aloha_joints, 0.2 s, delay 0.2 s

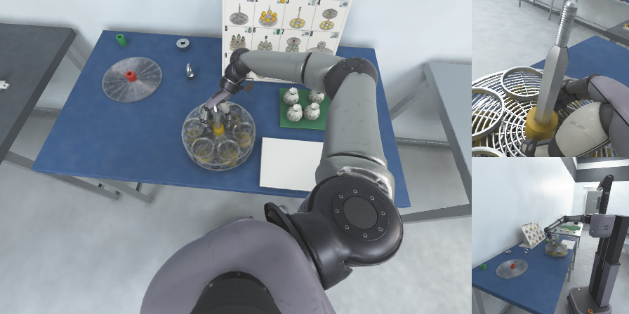R joints 83 47 74 78 -37 -72 -53, 434 -111 91, -58 13 -80, 22 98 0, 43, tips 13 12 104, 20 67 105, 5 67 105, -8 34 55. Torso joints 846. Base. Head -24 67. Camera 104 -26 644, 36 -16 -92, -41 -91 0
[1.444, 0.826, 1.293, 1.357, -0.646, -1.259, -0.925, 0.53, 0.013, 0.012, 0.104, 0.020, 0.067, 0.105, 0.005, 0.067, 0.105, -0.008, 0.034, 0.055, 0.846, 0.000, 0.000, 0.000, -0.418, 1.171]

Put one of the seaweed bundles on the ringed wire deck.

[1.504, 0.793, 1.309, 1.258, -0.624, -1.364, -0.929, 0.54, 0.013, 0.010, 0.104, 0.020, 0.069, 0.105, 0.005, 0.069, 0.105, -0.008, 0.034, 0.055, 0.846, 0.000, 0.000, 0.000, -0.417, 1.170]
